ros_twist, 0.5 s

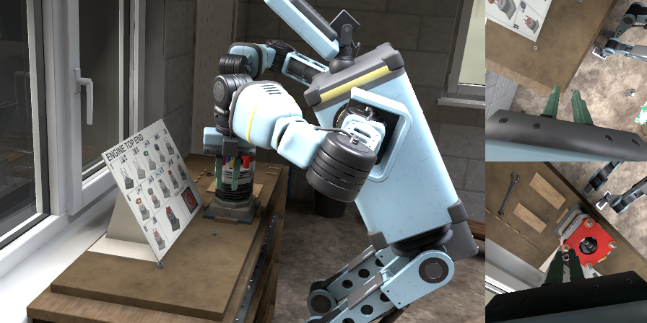R 448 -96 263, 0 -1 -100, -80 60 0, 12. L 349 391 273, 2 -4 -100, -97 -26 -1, 24. Base. Camera 128 1473 665, 16 -94 -29, -98 -19 7

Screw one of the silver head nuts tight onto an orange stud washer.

right_twist: {linear: {x: 0.003, y: 0.000, z: -0.028}, angular: {x: 0.02, y: 0.01, z: 0.00}}
right_gripper: {position: 0.000}
left_twist: {linear: {x: 0.000, y: 0.000, z: 0.000}, angular: {x: 0.00, y: 0.00, z: 0.00}}
left_gripper: {position: 0.024}
cmd_vel: {linear: {x: 0.000, y: 0.000}, angular: {z: 0.000}}
